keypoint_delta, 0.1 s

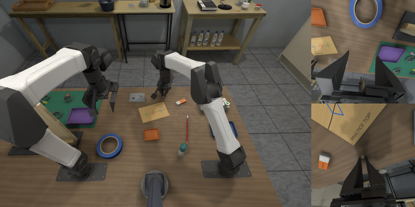R 49 625 555, 10 98 17, -93 3 36, 14. L -221 489 349, -1 100 3, -100 -1 0, 75. Camera 639, 0 79 62, 100 0 0

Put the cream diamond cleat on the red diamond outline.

R500500500495500502505499498
